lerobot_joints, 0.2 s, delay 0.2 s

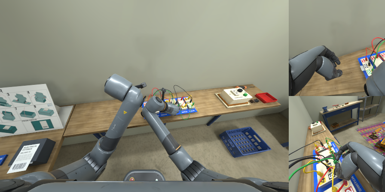R joints 9 -1 -30 92 -46 -108 159, 530 -203 72, 67 -26 -69, -50 -85 -16, 0, tips 15 37 108, 25 56 110, 6 46 63, -14 44 55. L joints 17 2 -33 128 -19 -115 54, 476 88 215, 5 -14 -99, -91 -41 2, 17, tips 17 -30 124, 25 -64 125, 6 -64 125, -13 -40 66. Torso joints 720. Base. Head 0 48. Camera 129 0 624, 67 0 -74, 0 -100 0
{"right_j1.pos": 9.5, "right_j2.pos": -0.7, "right_j3.pos": -29.8, "right_j4.pos": 92.4, "right_j5.pos": -46.4, "right_j6.pos": -108.3, "right_j7.pos": 159.4, "right_grip.pos": 0, "right_thumb_x.pos": 14.9, "right_thumb_y.pos": 36.5, "right_thumb_z.pos": 108.4, "right_index_x.pos": 24.8, "right_index_y.pos": 56.4, "right_index_z.pos": 110.2, "right_middle_x.pos": 5.6, "right_middle_y.pos": 45.5, "right_middle_z.pos": 62.6, "right_ring_x.pos": -13.6, "right_ring_y.pos": 43.6, "right_ring_z.pos": 55.3, "left_j1.pos": 16.7, "left_j2.pos": 2.1, "left_j3.pos": -32.6, "left_j4.pos": 128.5, "left_j5.pos": -19.0, "left_j6.pos": -114.9, "left_j7.pos": 53.6, "left_grip.pos": 18, "left_thumb_x.pos": 16.9, "left_thumb_y.pos": -29.7, "left_thumb_z.pos": 123.8, "left_index_x.pos": 25.0, "left_index_y.pos": -63.8, "left_index_z.pos": 124.9, "left_middle_x.pos": 5.6, "left_middle_y.pos": -63.5, "left_middle_z.pos": 125.0, "left_ring_x.pos": -13.1, "left_ring_y.pos": -40.1, "left_ring_z.pos": 66.4, "t1.pos": 720.3, "forward.pos": 0.0, "left.pos": 0.0, "turn_left.pos": 0.0, "pan.pos": -0.1, "tilt.pos": 47.9}

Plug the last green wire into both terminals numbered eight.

{"right_j1.pos": 9.3, "right_j2.pos": -0.6, "right_j3.pos": -29.9, "right_j4.pos": 92.0, "right_j5.pos": -46.3, "right_j6.pos": -107.9, "right_j7.pos": 159.9, "right_grip.pos": 0, "right_thumb_x.pos": 19.8, "right_thumb_y.pos": 50.6, "right_thumb_z.pos": 100.4, "right_index_x.pos": 23.8, "right_index_y.pos": 42.4, "right_index_z.pos": 101.2, "right_middle_x.pos": 5.6, "right_middle_y.pos": 44.8, "right_middle_z.pos": 62.9, "right_ring_x.pos": -13.7, "right_ring_y.pos": 43.5, "right_ring_z.pos": 56.0, "left_j1.pos": 16.7, "left_j2.pos": 2.1, "left_j3.pos": -32.5, "left_j4.pos": 128.5, "left_j5.pos": -19.0, "left_j6.pos": -115.0, "left_j7.pos": 53.6, "left_grip.pos": 19, "left_thumb_x.pos": 16.6, "left_thumb_y.pos": -29.9, "left_thumb_z.pos": 124.0, "left_index_x.pos": 25.1, "left_index_y.pos": -63.7, "left_index_z.pos": 124.9, "left_middle_x.pos": 5.6, "left_middle_y.pos": -63.5, "left_middle_z.pos": 125.0, "left_ring_x.pos": -13.3, "left_ring_y.pos": -40.1, "left_ring_z.pos": 66.5, "t1.pos": 720.0, "forward.pos": 0.0, "left.pos": 0.0, "turn_left.pos": 0.0, "pan.pos": -0.1, "tilt.pos": 47.9}
